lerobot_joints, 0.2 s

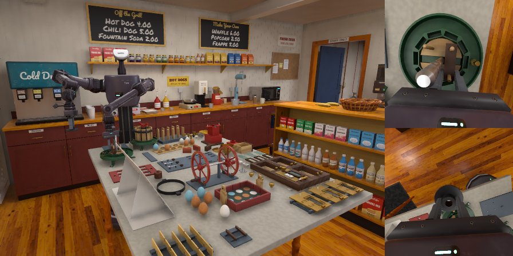R joints 116 49 -124 85 -77 18 -145, 538 -340 282, 0 0 -100, -100 3 0, 33. L joints 88 -14 -121 66 -62 -1 8, 481 -98 99, 17 5 -98, 26 -97 0, 26. Torso joints 856. Base. Camera 2260 65 621, -95 24 -22, 25 97 -1
{"right_j1.pos": 115.7, "right_j2.pos": 48.6, "right_j3.pos": -123.8, "right_j4.pos": 84.8, "right_j5.pos": -77.4, "right_j6.pos": 17.5, "right_j7.pos": -144.8, "right_grip.pos": 30, "left_j1.pos": 87.6, "left_j2.pos": -14.2, "left_j3.pos": -121.2, "left_j4.pos": 66.1, "left_j5.pos": -62.0, "left_j6.pos": -0.7, "left_j7.pos": 8.3, "left_grip.pos": 23, "t1.pos": 855.8, "forward.pos": 0.0, "left.pos": 0.0, "turn_left.pos": 0.0}

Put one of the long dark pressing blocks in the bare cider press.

{"right_j1.pos": 115.8, "right_j2.pos": 48.6, "right_j3.pos": -123.8, "right_j4.pos": 84.9, "right_j5.pos": -77.5, "right_j6.pos": 17.5, "right_j7.pos": -144.8, "right_grip.pos": 0, "left_j1.pos": 87.6, "left_j2.pos": -14.3, "left_j3.pos": -121.3, "left_j4.pos": 66.0, "left_j5.pos": -62.1, "left_j6.pos": -0.7, "left_j7.pos": 8.3, "left_grip.pos": 35, "t1.pos": 855.8, "forward.pos": 0.1, "left.pos": 0.0, "turn_left.pos": 0.0}
